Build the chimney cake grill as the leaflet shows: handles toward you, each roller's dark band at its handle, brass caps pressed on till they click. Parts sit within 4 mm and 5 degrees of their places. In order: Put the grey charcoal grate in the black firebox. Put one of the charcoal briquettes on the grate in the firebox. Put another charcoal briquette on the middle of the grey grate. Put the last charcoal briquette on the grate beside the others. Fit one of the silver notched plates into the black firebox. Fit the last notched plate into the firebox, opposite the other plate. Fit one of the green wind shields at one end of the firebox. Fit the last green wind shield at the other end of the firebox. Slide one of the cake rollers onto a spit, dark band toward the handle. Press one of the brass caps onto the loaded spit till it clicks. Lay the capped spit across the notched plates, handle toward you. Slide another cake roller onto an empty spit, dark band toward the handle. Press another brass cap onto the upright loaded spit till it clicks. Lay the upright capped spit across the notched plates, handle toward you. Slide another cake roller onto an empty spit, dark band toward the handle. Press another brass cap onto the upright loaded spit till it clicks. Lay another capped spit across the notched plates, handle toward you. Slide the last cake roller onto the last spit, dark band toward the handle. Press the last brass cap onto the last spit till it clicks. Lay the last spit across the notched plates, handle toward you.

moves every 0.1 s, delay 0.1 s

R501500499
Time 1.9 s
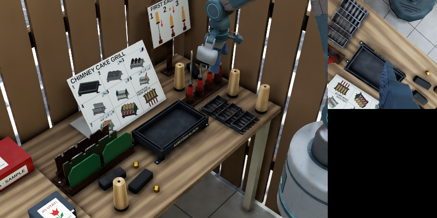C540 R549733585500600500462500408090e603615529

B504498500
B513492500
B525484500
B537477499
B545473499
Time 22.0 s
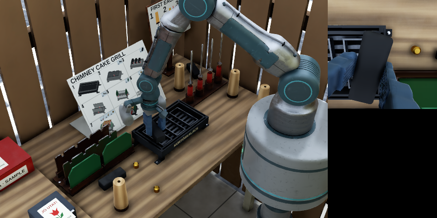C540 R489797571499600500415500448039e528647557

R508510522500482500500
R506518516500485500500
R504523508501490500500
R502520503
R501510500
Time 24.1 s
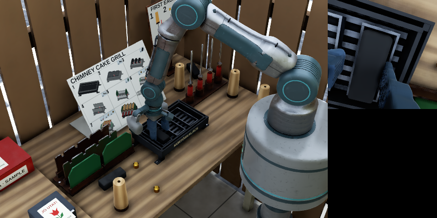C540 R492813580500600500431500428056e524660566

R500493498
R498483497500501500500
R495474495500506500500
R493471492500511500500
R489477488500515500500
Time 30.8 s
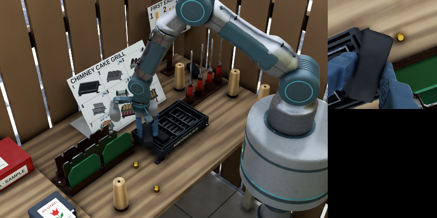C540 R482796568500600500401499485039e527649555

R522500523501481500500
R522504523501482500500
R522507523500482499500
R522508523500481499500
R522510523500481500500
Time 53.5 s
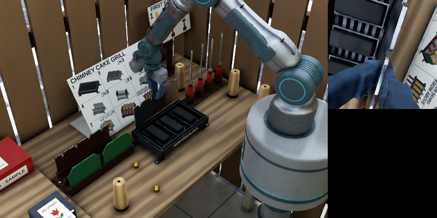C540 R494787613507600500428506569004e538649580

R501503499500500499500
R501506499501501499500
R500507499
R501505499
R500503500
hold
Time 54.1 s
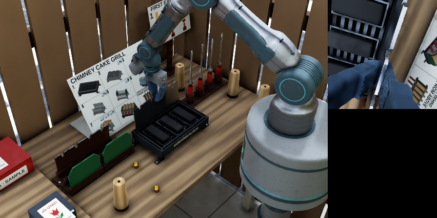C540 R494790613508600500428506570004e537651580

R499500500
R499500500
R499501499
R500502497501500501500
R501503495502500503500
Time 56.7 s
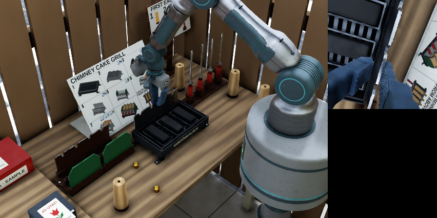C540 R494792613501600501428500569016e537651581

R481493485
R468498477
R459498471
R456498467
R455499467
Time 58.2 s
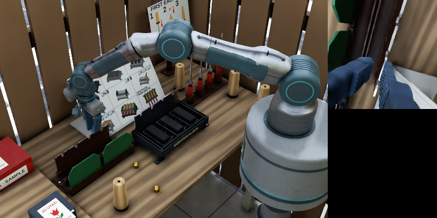C540 R429791568501600501428500569016e512680552

R479507484
R491508492
R498506499
hold
hold
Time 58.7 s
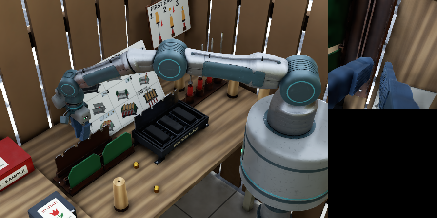C540 R421795563500600501428500569016e508696548

hold
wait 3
R502500501
hold
hold
hold
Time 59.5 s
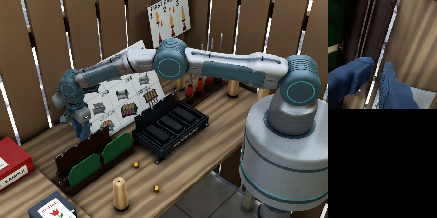C540 R421794563500600501428499569016e509695548

R501510500
R501520500500499500500
R502526500
R502524500
R503518499
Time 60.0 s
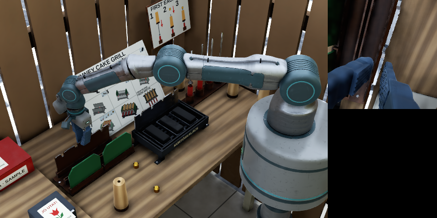C540 R421802563500600500427500569016e508701548

R503511498
R502505498
R502502499
hold
hold
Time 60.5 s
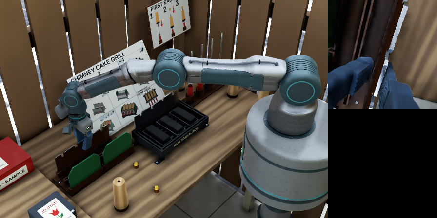C540 R422807562500600501427500569016e508705548

R502500500500500500484
hold
hold
hold
hold
hold
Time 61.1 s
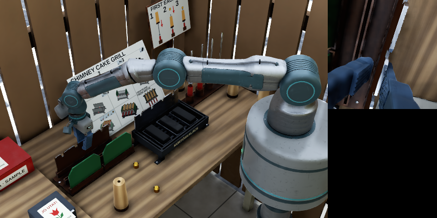C540 R422807562500600501427500569015e508705548

hold
hold
R501497500
R501492500
R501484500
R501479500
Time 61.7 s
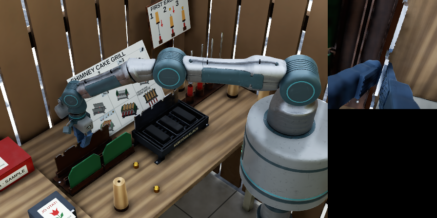C540 R422806562500600500428500569004e508703548

R505470501
R513461505
R523455510501500500500
R533458514
R540463517
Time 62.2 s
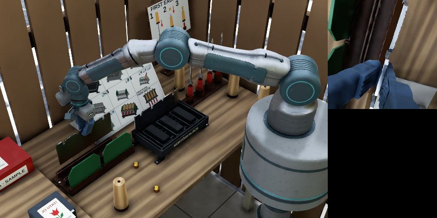C540 R427789564499600501427499569004e511682549

R544467519501500499500
R547470518
R548472517502500500500
R551479515
R554490512501500499500
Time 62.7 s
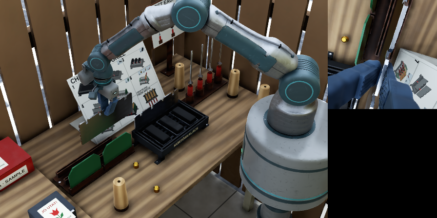C540 R452771574498600504427496569004e528646553

R556500510
R556507509501500499500
R556511509
R556513508502501499500
R555514508
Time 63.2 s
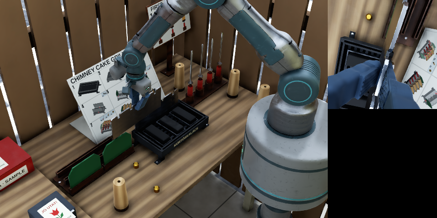C540 R479772578499600505427496569004e538635556

R555515508501500500500
R554516508501500500500
R555516508
R552516507501500499500
R549515507
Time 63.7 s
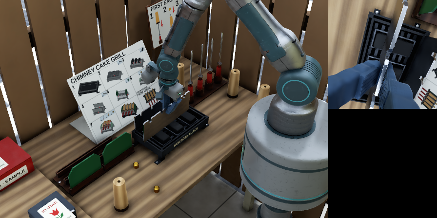C540 R508780582498600507428494569004e546630561

R538514505
R523512503
R510508500
hold
R501500499
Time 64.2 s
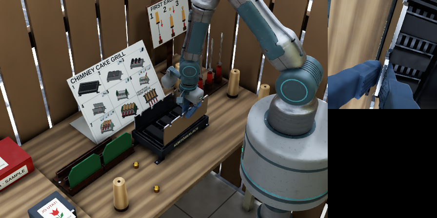C540 R524787584499600507428494569004e547632567

hold
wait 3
R501501499
hold
hold
hold
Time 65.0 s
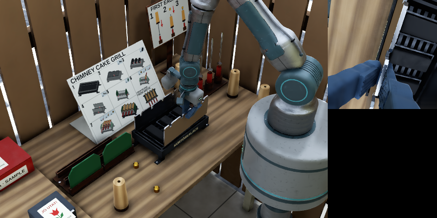C540 R524788584499600507428494569004e546632567

R500503499
R500507499501500500500
R500507499
R501505499
R502503499
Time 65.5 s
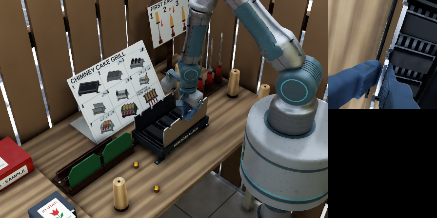C540 R524790584499600508428494569004e545634567

R503502499
R503501498
R502501497
R500502498500500499500
R499503498499500498500
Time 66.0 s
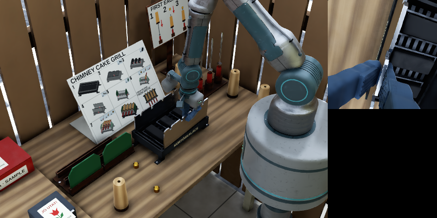C540 R524791584499600508428494569004e544635567

R498504498498500498500
R498505499497500498500
R499507500497499499500
R500508500497500500500
R501510500497500501500
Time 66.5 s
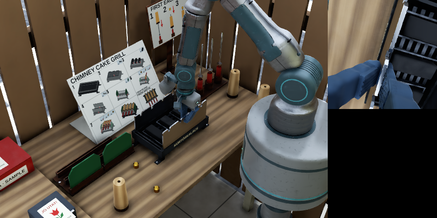C540 R523794584502600504428499569004e542637569

R501512501
R502512501499500501500
R502510501499500501500
R502505500
R502502500
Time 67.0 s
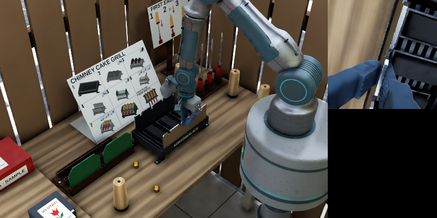C540 R523799584500600501428499569004e540642574

hold
hold
R501501500500500499510
hold
hold
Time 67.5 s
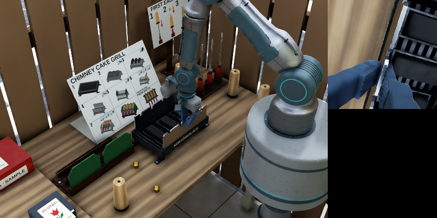C540 R523799585500600501428500569004e540642574

hold
R500500500
R499492500
R498484501
R499479501
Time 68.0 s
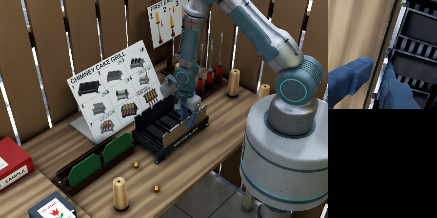C540 R523797585501600501428500569016e540641573

R499479500
R491486496
R479494493
R465499488
R456501485
